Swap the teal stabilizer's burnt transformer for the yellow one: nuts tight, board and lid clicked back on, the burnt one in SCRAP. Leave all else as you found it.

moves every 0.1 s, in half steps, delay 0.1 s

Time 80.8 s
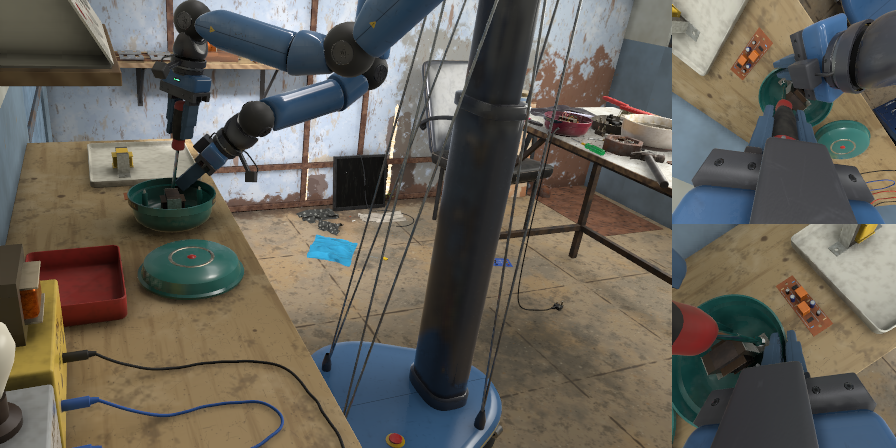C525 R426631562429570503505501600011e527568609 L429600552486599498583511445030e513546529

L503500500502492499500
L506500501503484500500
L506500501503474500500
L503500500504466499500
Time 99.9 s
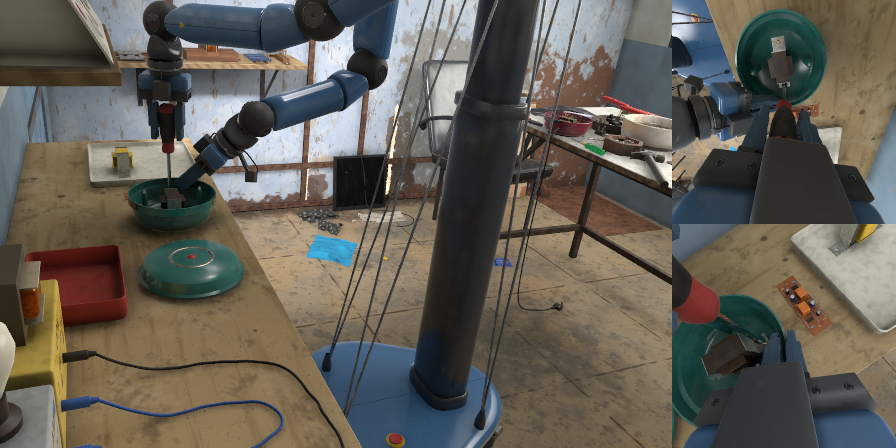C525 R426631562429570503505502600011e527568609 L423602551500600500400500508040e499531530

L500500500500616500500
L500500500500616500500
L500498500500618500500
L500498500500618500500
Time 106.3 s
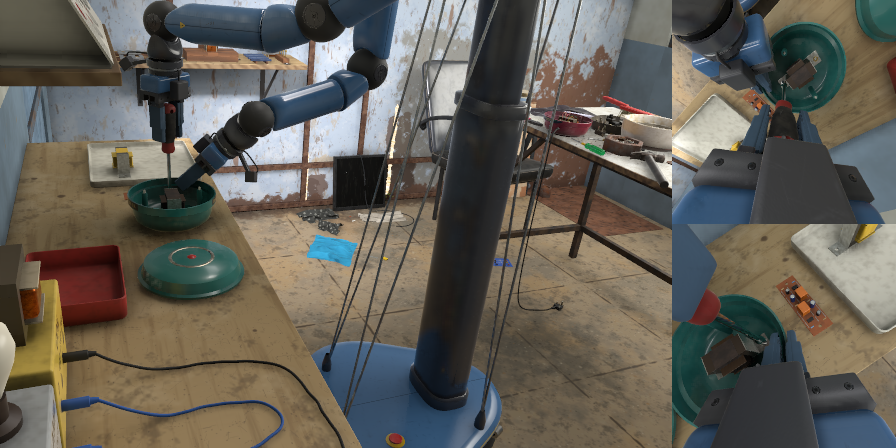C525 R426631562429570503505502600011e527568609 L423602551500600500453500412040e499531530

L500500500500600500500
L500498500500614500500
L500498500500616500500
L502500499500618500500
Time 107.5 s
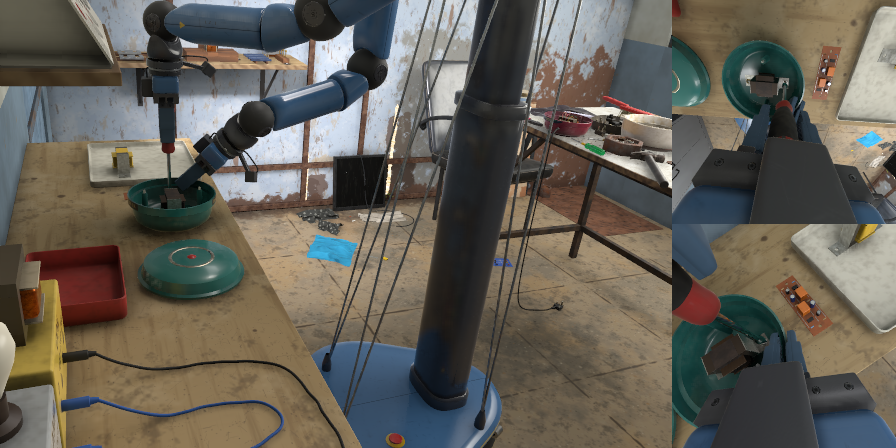C525 R426631562429570503505502600011e527568609 L423601551500600500485500599040e499531531

L502500499500616500500
L500500500500616500500
L500500500500618500500
L500498500500616500500
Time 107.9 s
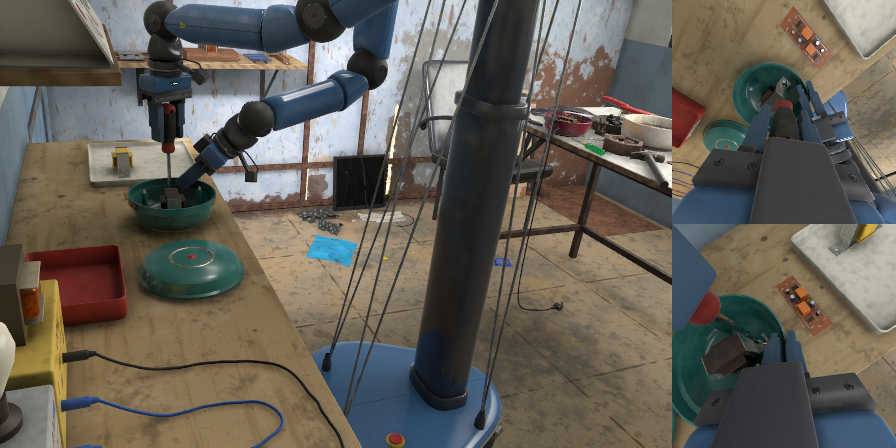C525 R426631562429570503505502600011e527568609 L423602551500600500568500573040e499531530

L502500499500616500500
L500500500500618500500
L500500500500616500500
L500498500500616500500
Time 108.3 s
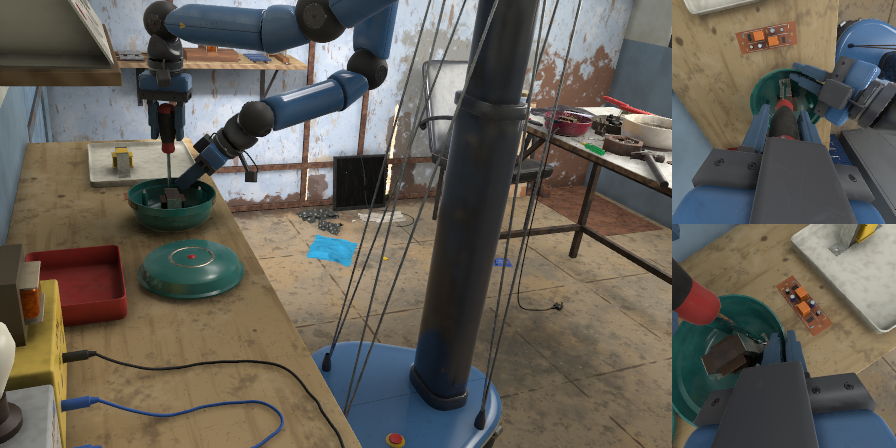C525 R426631562429570503505502600011e527568609 L423602551500600500600500492040e499532530

L500500500500618500500
L500500500500616500500
L502500499500616500500
L500498500500618500500
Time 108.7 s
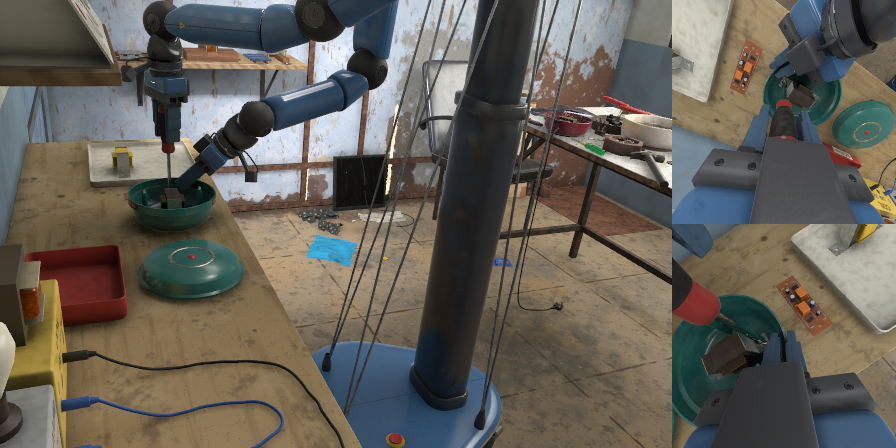C525 R426631562429570503505502600011e527568609 L423602551500600500557500418040e499531530

L500500500500610500460
L501500502500566500500
L501500502500522500500
L500498500
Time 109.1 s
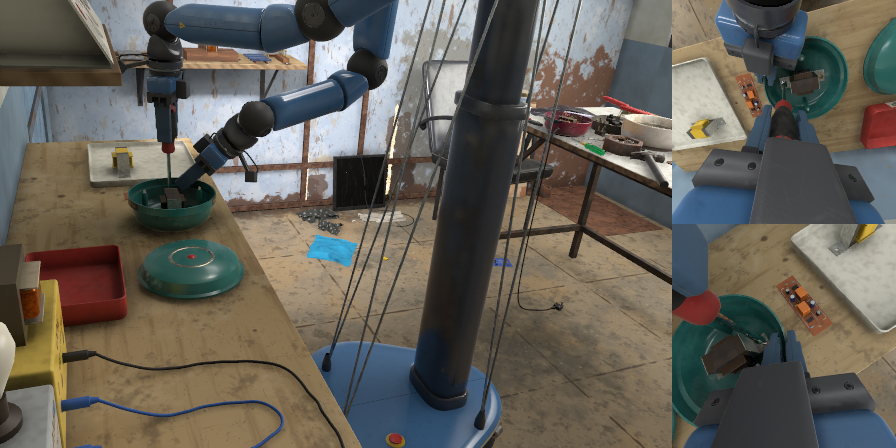C525 R426631562429570503505502600011e527568609 L423602551500600500497500400033e499531530

hold
hold
L500498500500450500500
L500498500500400500500
L500498500500384500500
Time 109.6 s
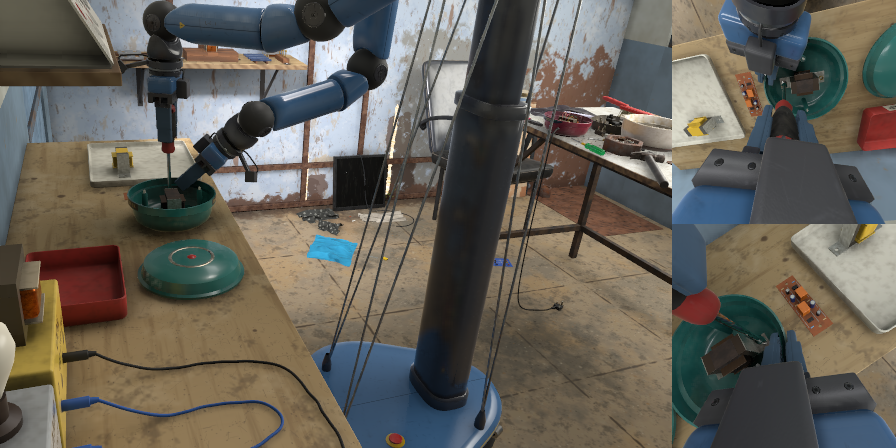C525 R426631562429570503505501600011e527568609 L423602551500600500512500401033e499531530

L500498500500384500500
L500498500498384501500
L500500500498384501500
L500500500500384500500
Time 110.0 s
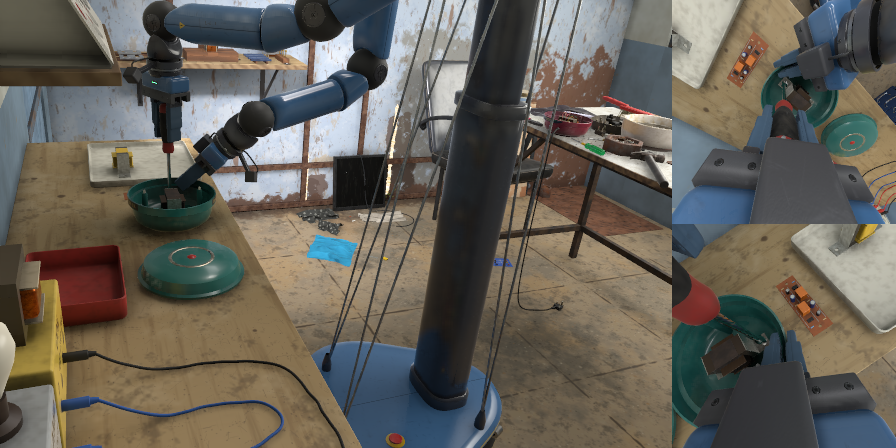C525 R426631562429570503505501600011e527568609 L423602551500600500585500447033e499531530

L500498500500382500500
L500498500498382501500
L502500499498384501500
L500500497500384500500
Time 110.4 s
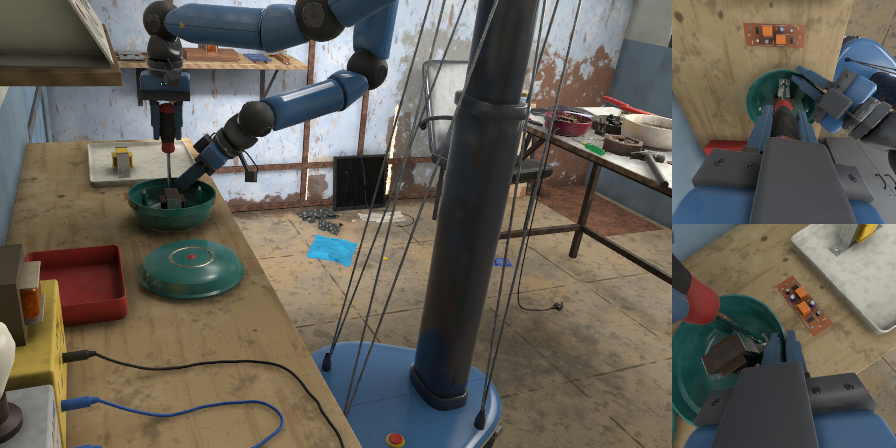C525 R426631562429570503505501600011e527568609 L423602551500600500594500533033e499531531

L500500497500384500500
L500500500500384500500
L500500500497382500500
L500498500497382500500
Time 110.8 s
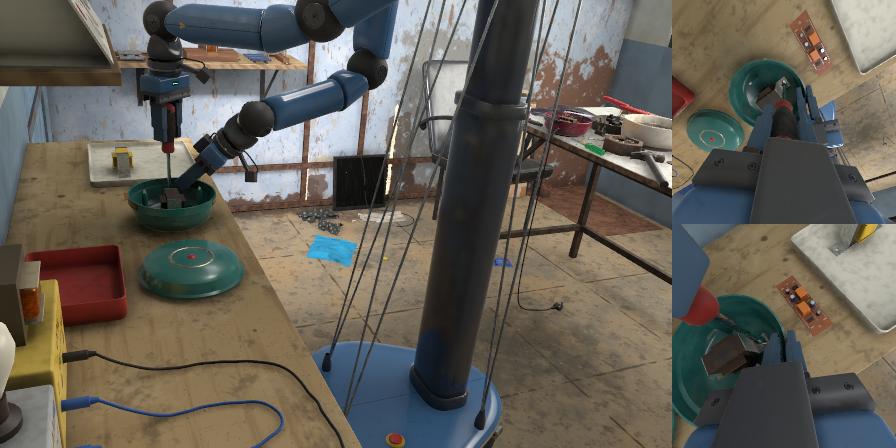C525 R426631562429570503505502600011e527568609 L423602551500600501534499594033e499531530

L502498499500384500500
L502498499500384500500
L500500500500384500500
L500500500500382500500
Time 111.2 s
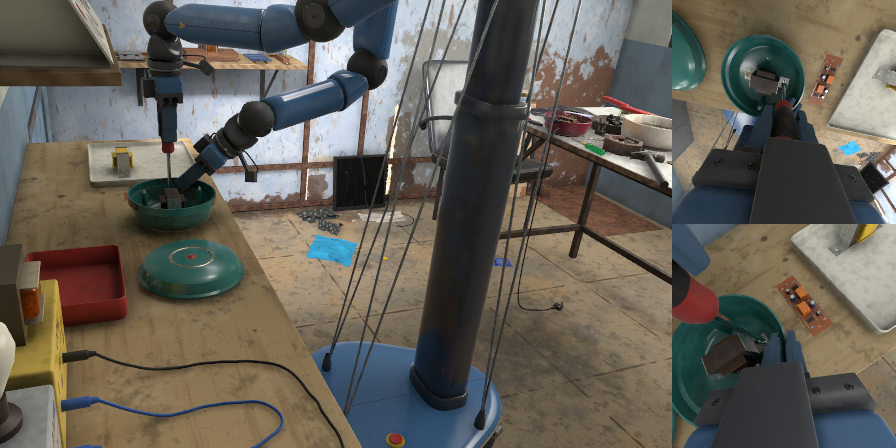C525 R426631562429570503505502600011e527568609 L423602551500600500447500585033e499531530

L500498500500382500500
L500498500500384500500
L500498500500384500500
L500498500500382500500
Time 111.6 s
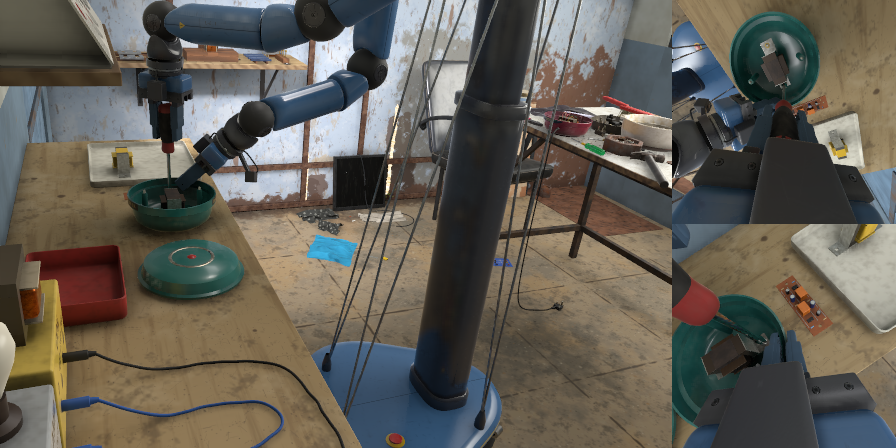C525 R426631562429570503505501600011e527568609 L423602551500600500401500512033e499531530

L502500499500384500500
L500500500500384500500
L500498500500390500500
L501498502500432500500
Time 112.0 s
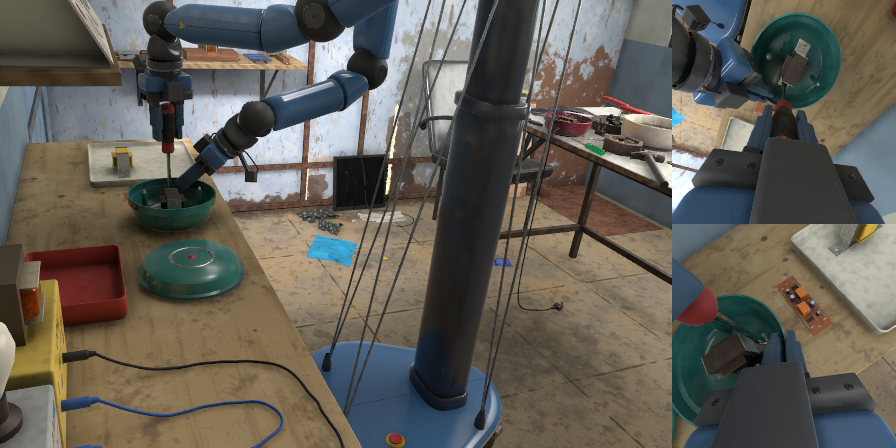C525 R426631562429570503505502600011e527568609 L423602551500600501429500430033e499531530

hold
hold
L500500500500500500500
hold
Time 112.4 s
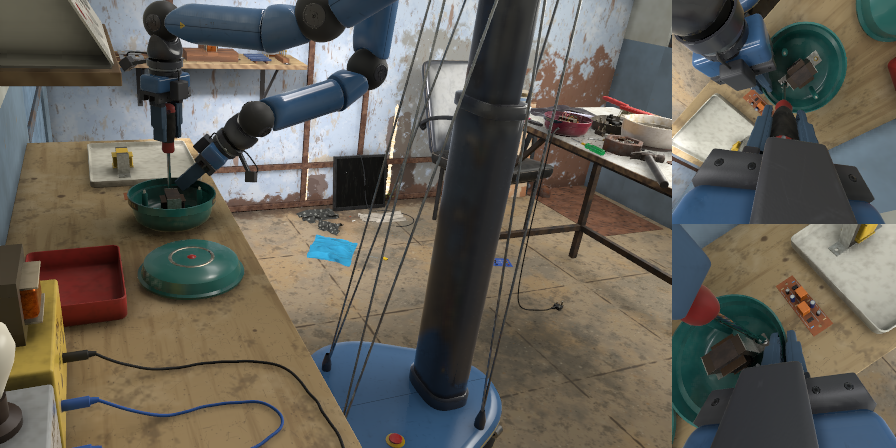C525 R426631562429570503505501600011e527568609 L423602551500600500453500412033e499531530

hold
L502498499500502500500
R501498502503500498513 L502494499500506500500
L500484500
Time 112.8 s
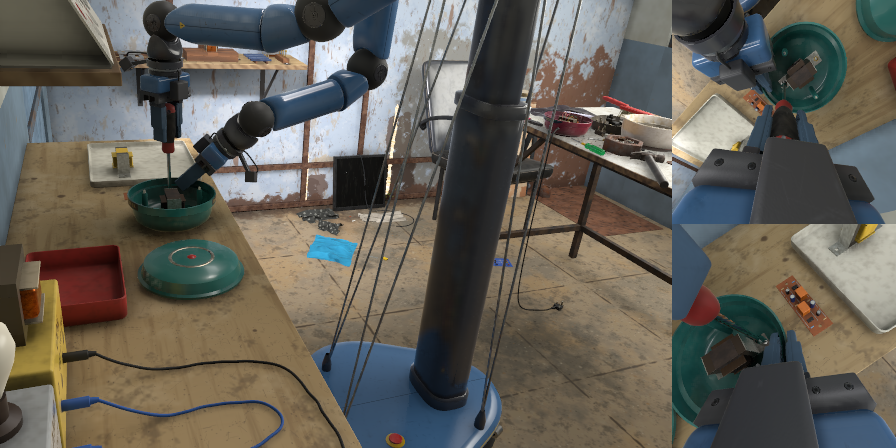C525 R426631562429570503505502600011e527568609 L423602551500600500452500412033e499531530

R501500502 L500478500
L501484502
L501492502
hold
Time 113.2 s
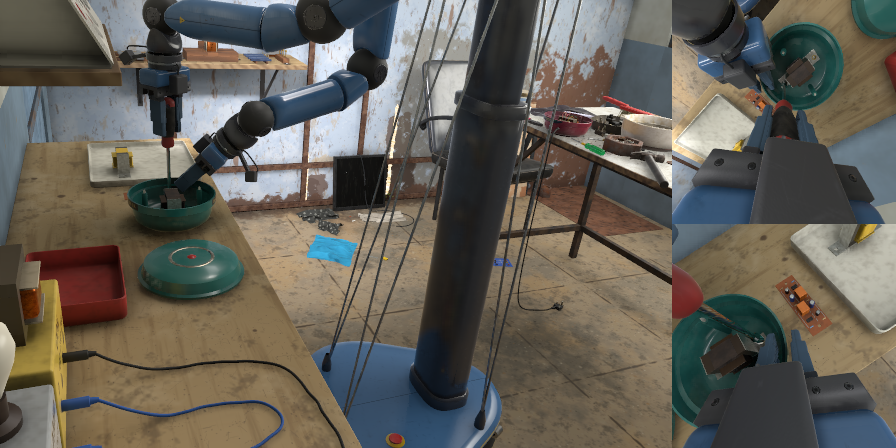C525 R426631562430571503505501600024e527568609 L423598551500600500450500413033e500532530

hold
hold
hold
L507472502496548505500
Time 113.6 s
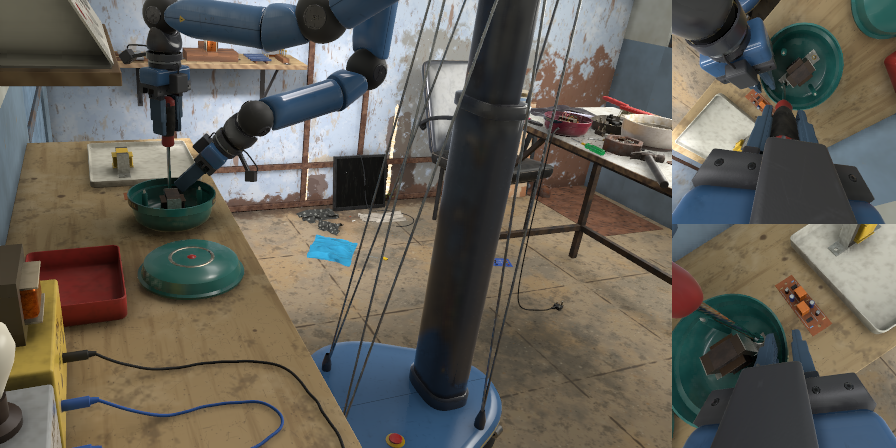C525 R426631562430571504505500600024e527568609 L423598551500600500450500413033e500532530

L514446505493596508500
L514438505494604505500
R500494500 L513442497494588502500
R500476500500502500500 L534462469494550505500
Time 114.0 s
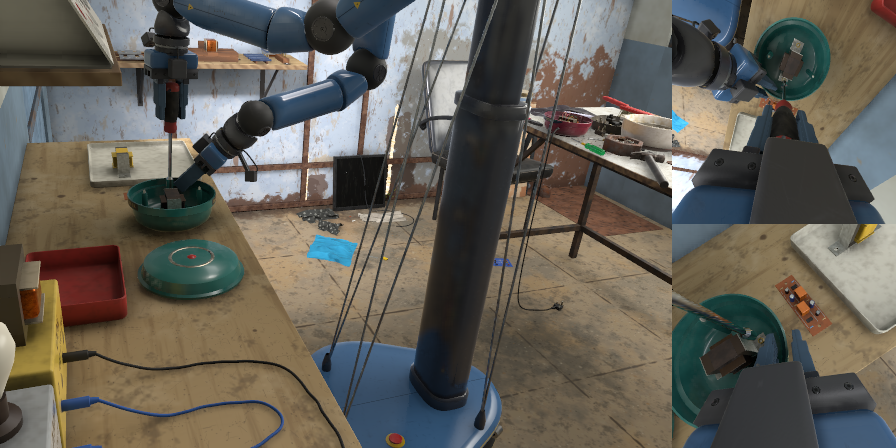C525 R426631562430571504505500600024e527568609 L425589552495600498412495452033e504537531

R500456500 L559482439492512509500
R498460494508486497500 L571490422493492511500
R497476487517464489500 L572490417493486511500
R495488484522446483500 L565492411493482511500
